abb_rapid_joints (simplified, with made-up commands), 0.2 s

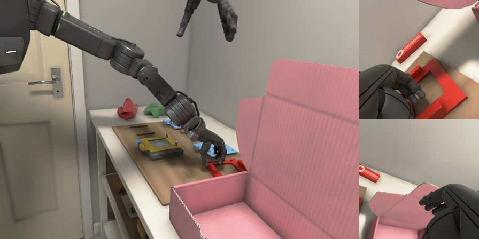R joints 124 14 -110 87 88 -69 74, 575 6 1271, 0 0 -100, 100 0 0, 81, tips 13 -10 103, 18 89 104, 3 90 105, -11 90 102, -24 88 86. L joints 65 23 -95 70 26 -62 91, 644 144 905, 10 4 -99, -93 -35 -11, 31, tips 13 -18 105, 18 -62 105, 3 -61 105, -11 -62 103, -23 -64 92. Torso joints 849. Base. Camera 549 -515 1262, -2 95 -33, 100 5 7
T_ROB_R: MoveAbsJ [123.8,14.3,-109.8,87.1,87.7,-69.3,73.8], v10, fine, tool0;
T_ROB_R: g_MoveTo 80.6;
T_ROB_R: Set_thumb [12.5,-10.4,103.3];
T_ROB_R: Set_index [17.7,89.0,104.3];
T_ROB_R: Set_middle [3.3,89.6,105.3];
T_ROB_R: Set_ring [-10.5,89.9,102.2];
T_ROB_R: Set_little [-23.7,87.8,85.8];
T_ROB_L: MoveAbsJ [65.4,23.2,-94.6,69.5,25.6,-62.2,91.4], v10, fine, tool0;
T_ROB_L: g_MoveTo 31.0;
T_ROB_L: Set_thumb [12.6,-17.6,104.6];
T_ROB_L: Set_index [18.1,-61.6,104.9];
T_ROB_L: Set_middle [3.1,-60.9,105.0];
T_ROB_L: Set_ring [-10.8,-62.5,102.6];
T_ROB_L: Set_little [-22.9,-64.2,92.2];
Set_torso [849.0];
Set_base [0.0,0.0,0.0];

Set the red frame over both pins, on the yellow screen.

T_ROB_L: MoveAbsJ [64.8,22.7,-94.6,68.5,25.3,-61.9,91.8], v20, fine, tool0;
T_ROB_L: g_MoveTo 31.1;
T_ROB_L: Set_thumb [12.5,-17.6,104.6];
T_ROB_L: Set_middle [3.2,-61.0,105.1];
T_ROB_L: Set_ring [-10.8,-62.7,102.5];
T_ROB_L: Set_little [-22.8,-64.1,92.2];
